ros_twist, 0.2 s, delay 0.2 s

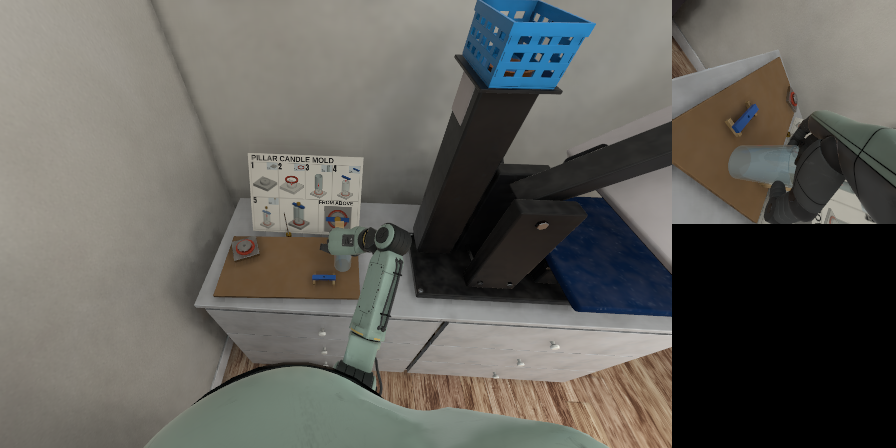R 555 -289 105, 48 -29 -82, 52 86 0, 33, tips 22 20 132, 21 93 134, 8 53 90, -14 48 80. Base. Camera 100 -35 814, 59 -29 -75, -44 -90 0

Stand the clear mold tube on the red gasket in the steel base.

twist: {linear: {x: -0.006, y: 0.043, z: 0.046}, angular: {x: 0.00, y: 0.00, z: 0.00}}
gripper: {position: 0.014}
thumb: {thumb_x: -0.001, thumb_y: 0.009, thumb_z: -0.002}
index: {index_x: 0.004, index_y: -0.032, index_z: -0.007}
middle: {middle_x: 0.000, middle_y: -0.001, middle_z: -0.010}
ring: {ring_x: 0.000, ring_y: 0.000, ring_z: -0.007}
cmd_vel: {linear: {x: 0.000, y: 0.000}, angular: {z: 0.00}}
